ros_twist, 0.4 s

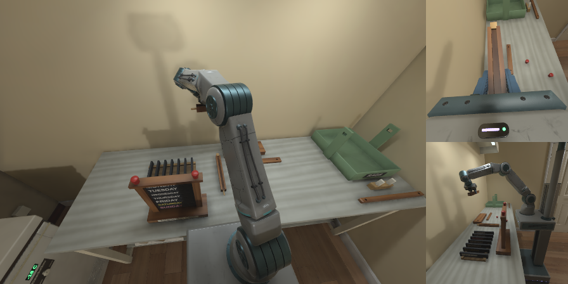R 646 9 413, 1 -75 -66, -100 0 -1, 32. Base. Camera 5 139 799, 70 -10 -71, -14 -99 0

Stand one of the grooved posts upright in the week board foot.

twist: {linear: {x: -0.045, y: -0.051, z: 0.011}, angular: {x: 0.07, y: -0.38, z: -0.38}}
gripper: {position: 0.000}
cmd_vel: {linear: {x: 0.000, y: 0.000}, angular: {z: 0.002}}
